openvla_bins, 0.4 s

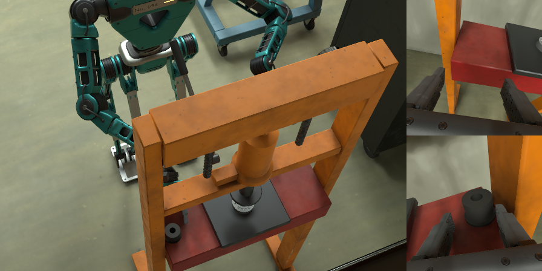R -92 268 1898, 14 97 -20, -99 12 -12, 64. L 257 -34 2039, 31 95 4, -92 31 -23, 86. Camera 1803, 4 -50 -86

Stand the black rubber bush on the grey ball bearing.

141 132 128 128 128 128 174 128 128 128 128 128 128 234
